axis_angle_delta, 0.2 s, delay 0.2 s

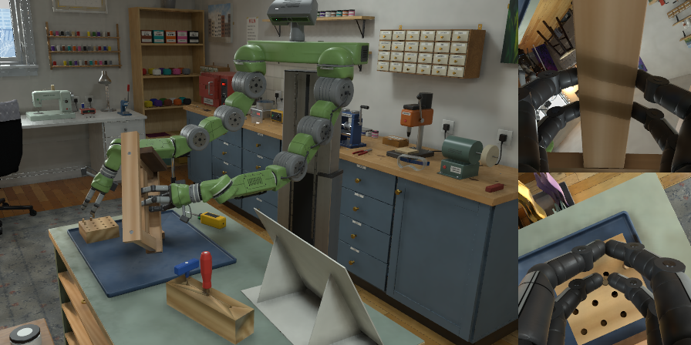R 702 -490 113, 36 -34 -87, -69 -72 0, 0, tips 19 -5 146, 18 7 146, -18 10 147, -18 -9 147. L 757 -105 243, 59 -79 -16, 71 42 56, 42, tips 18 31 144, 18 -28 144, -18 -28 144, -18 31 145. Base. Camera 1688 1002 747, -78 -56 -28, -58 81 2

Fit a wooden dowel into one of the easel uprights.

right position: -1.6 3.6 8.4; rotation: 0.70 -0.64 -0.31 6.0; thumb: 0.0 0.3 -0.1; index: 0.0 -0.4 -0.2; middle: 0.0 -0.6 -0.3; ring: 0.0 0.6 -0.3
left position: -0.1 0.0 0.3; rotation: -0.90 0.43 0.07 0.3; gripper: 2.8; thumb: 0.0 -4.8 -2.6; index: 0.2 5.9 -4.3; middle: 0.2 5.9 -4.4; ring: 0.2 -6.3 -4.4
base: 0.0 0.0 0.0
